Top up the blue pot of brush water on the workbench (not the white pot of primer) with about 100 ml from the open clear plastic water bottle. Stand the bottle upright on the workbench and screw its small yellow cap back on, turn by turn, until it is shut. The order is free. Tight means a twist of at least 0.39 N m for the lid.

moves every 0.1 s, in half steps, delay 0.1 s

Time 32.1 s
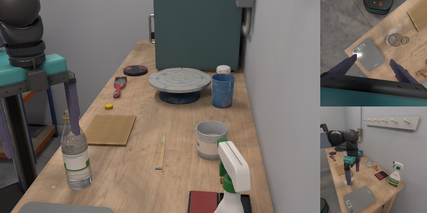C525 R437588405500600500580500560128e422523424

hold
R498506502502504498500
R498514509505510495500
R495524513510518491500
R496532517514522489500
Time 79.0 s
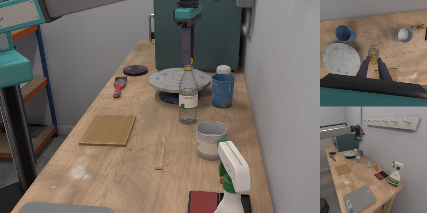C525 R521584520500600500462500407031e497519524

hold
hold
hold
hold
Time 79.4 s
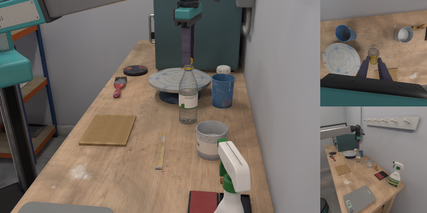C525 R521584520500600500462500407031e497519524

hold
hold
hold
hold
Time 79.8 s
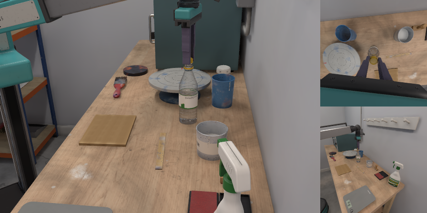C525 R521584520500600500462500407031e497519524

hold
hold
hold
hold
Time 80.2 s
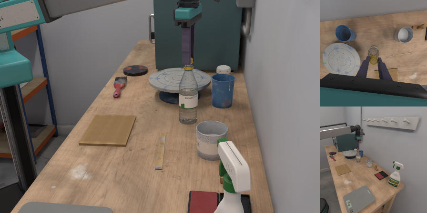C525 R521584520500600500462500407031e497519524

hold
hold
hold
hold
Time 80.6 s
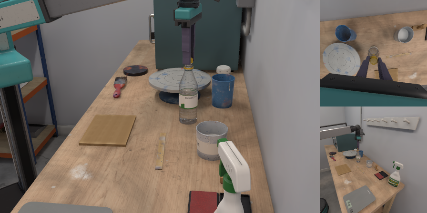C525 R521584520500600500462500407031e497519524

hold
hold
hold
hold
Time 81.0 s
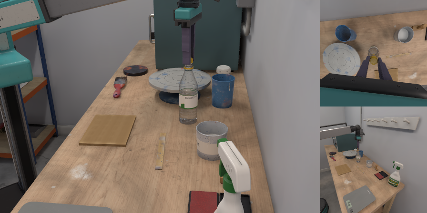C525 R521584520500600500462500407031e497519524

hold
hold
hold
hold
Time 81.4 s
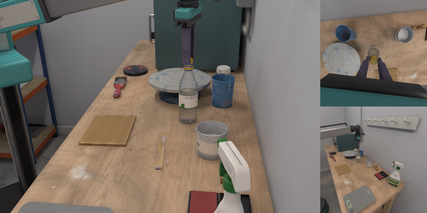C525 R521584520500600500462500407031e497519524

hold
hold
hold
hold
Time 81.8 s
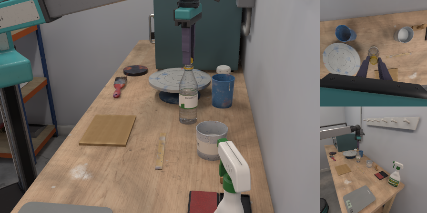C525 R521584520500600500462500407031e497519524

hold
hold
hold
hold
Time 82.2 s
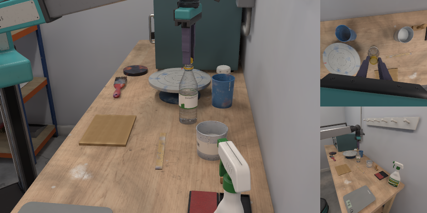C525 R521584520500600500462500407031e497519524

hold
hold
hold
hold
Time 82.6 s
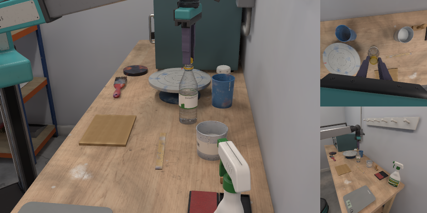C525 R521584520500600500462500407031e497519524

hold
hold
hold
hold
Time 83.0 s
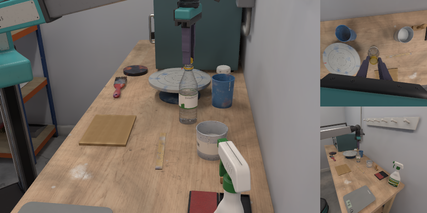C525 R521584520500600500462500407031e497519524

hold
hold
hold
hold
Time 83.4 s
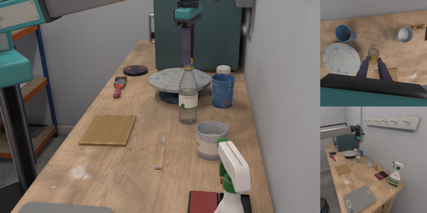C525 R521584520500600500462500407031e497519524

hold
hold
hold
hold
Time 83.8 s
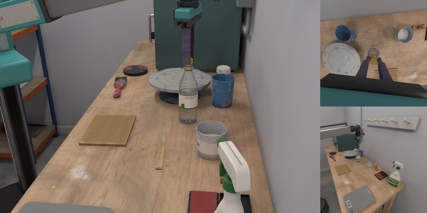C525 R521584520500600500462500407031e497519524

hold
hold
hold
hold
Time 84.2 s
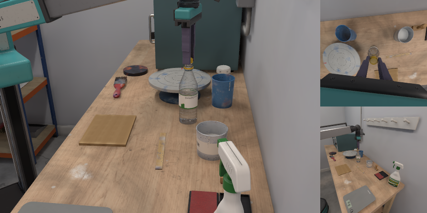C525 R521584520500600500462500407031e497519524

hold
hold
hold
hold
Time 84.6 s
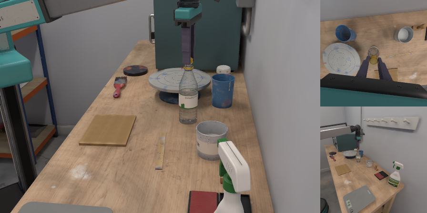C525 R521584520500600500462500407031e497519524

hold
hold
hold
hold
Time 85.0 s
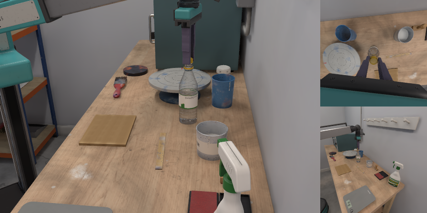C525 R521584520500600500462500407031e497519524

R502502500
R502504500
R500508500
R500508500
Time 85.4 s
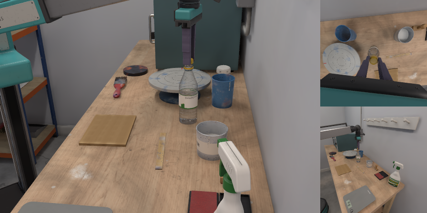C525 R521584520500600500462500407031e497519524

R500506500
hold
hold
hold
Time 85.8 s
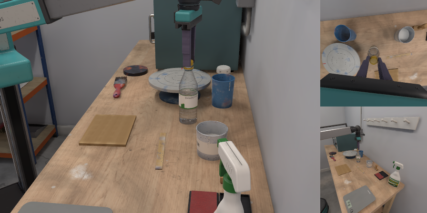C525 R521585520500600500462500407031e497520524

hold
R500508500
R500516500500506500500
R500514498500536500500
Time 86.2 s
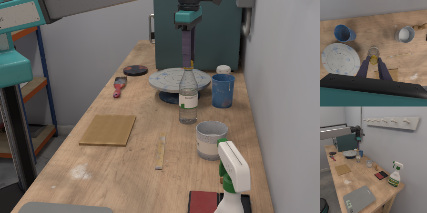C525 R521586520500600500462500407031e497521524

R500512498500568500500
R500512498500586502500
R500512498500592502500
R500512500500592500500
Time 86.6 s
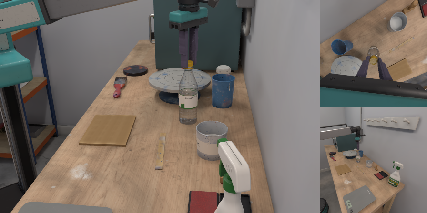C525 R521586520500600500423500436031e497521524

R498510500500592500500
R498510500500592500500
R500510498500592502500
R500510500500592502500
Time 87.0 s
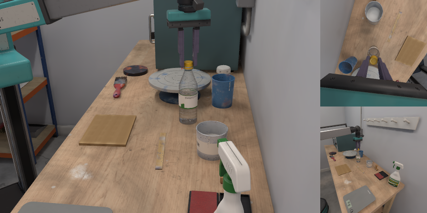C525 R520586520501600500401501489031e496521524

R500510500500592500500
R498510500500592500500
R498510500500592500500
R500510500500590502500
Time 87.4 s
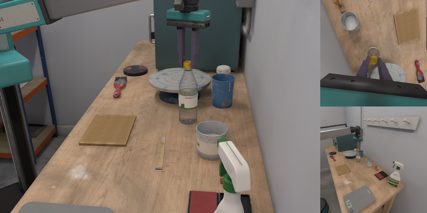C525 R520586520501600500419501559031e496522524

R500510500500590502500
R500510500500592500500
R498508500500592500500
R500508500500592500500
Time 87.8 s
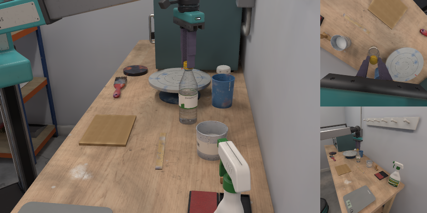C525 R520586520501600500472500596031e496522524

R500508500500592502500
R500508500500592502500
R500508500500592500500
R500508500500592500500
